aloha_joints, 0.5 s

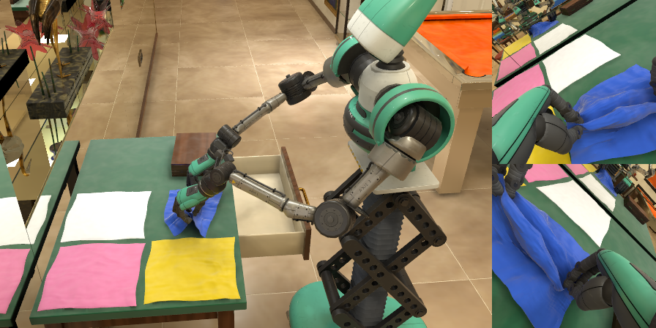R joints 48 43 -67 90 30 -53 49, 552 -169 816, 1 0 -100, 99 11 1, 0, tips 17 50 120, 25 52 124, 3 57 126, -13 48 122, -27 50 109. L joints 38 12 -40 80 21 -62 35, 581 9 862, -1 -23 -97, -99 12 -1, 3, tips 15 -37 122, 22 -49 125, 4 -62 122, -12 -48 120, -27 -49 109. Torso joints 316. Base. Camera 529 1249 1806, -8 -84 -53, -100 9 0
[0.665, 0.210, -0.701, 1.394, 0.368, -1.076, 0.619, 0.04, 0.015, -0.037, 0.122, 0.022, -0.049, 0.125, 0.004, -0.062, 0.122, -0.012, -0.048, 0.120, -0.027, -0.049, 0.109, 0.833, 0.743, -1.164, 1.575, 0.528, -0.917, 0.854, 0.00, 0.017, 0.050, 0.120, 0.025, 0.052, 0.124, 0.003, 0.057, 0.126, -0.013, 0.048, 0.122, -0.027, 0.050, 0.109, 0.316, 0.000, 0.000, 0.000]

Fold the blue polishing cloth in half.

[0.654, 0.227, -0.676, 1.405, 0.448, -1.050, 0.573, 0.00, 0.020, -0.064, 0.108, 0.018, -0.027, 0.114, 0.004, -0.060, 0.122, -0.012, -0.049, 0.119, -0.028, -0.050, 0.109, 0.841, 0.768, -1.147, 1.606, 0.581, -0.930, 0.837, 0.00, 0.019, 0.071, 0.108, 0.020, 0.034, 0.116, 0.005, 0.042, 0.120, -0.013, 0.047, 0.122, -0.027, 0.050, 0.109, 0.316, 0.000, 0.000, 0.000]
